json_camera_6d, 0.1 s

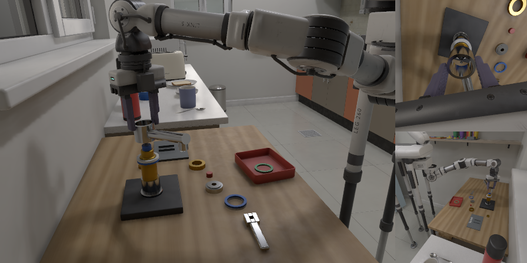R -123 -22 673, 5 94 35, 79 -25 56, 48. Base. Camera 413, -5 -93 -35
{"arm": {"position": [-0.123, -0.022, 0.673], "rotation": [-0.610, -0.245, 0.753, 0.790, -0.254, 0.558], "gripper": 0.048}, "base": [0.000, 0.000, 0.000]}

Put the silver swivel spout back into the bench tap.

{"arm": {"position": [-0.121, 0.004, 0.682], "rotation": [-0.611, -0.243, 0.753, 0.789, -0.254, 0.559], "gripper": 0.038}, "base": [0.000, 0.000, 0.000]}
